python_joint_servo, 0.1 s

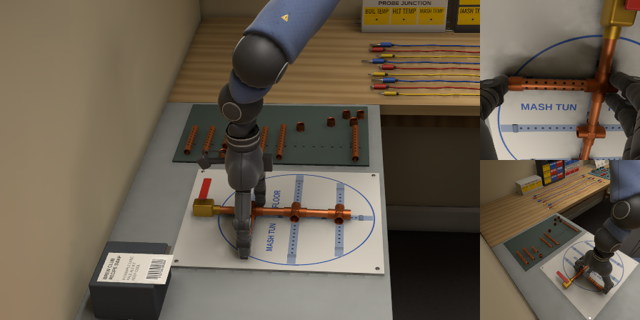R joints 123 -4 -130 99 -49 25 -108, 712 140 32, 3 -6 -100, 47 -88 7, 126, tips 0 -75 177, 15 74 179, -15 74 179. Torso joints 551. Base. Camera -17 1129 913, 51 -68 -52, -82 -58 -5
arm.servo_j([2.141, -0.062, -2.261, 1.729, -0.852, 0.435, -1.893])
arm.gripper.move(0.126)
arm.move_thumb(0.000, -0.075, 0.177)
arm.move_index(0.015, 0.074, 0.179)
arm.move_middle(-0.015, 0.074, 0.179)
torso.move(0.551)
base.move(0.000, 0.000, 0.000)

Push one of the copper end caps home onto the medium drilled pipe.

arm.servo_j([2.144, -0.063, -2.260, 1.730, -0.854, 0.436, -1.893])
arm.gripper.move(0.131)
arm.move_thumb(0.000, -0.076, 0.178)
arm.move_index(0.015, 0.076, 0.179)
arm.move_middle(-0.015, 0.076, 0.179)
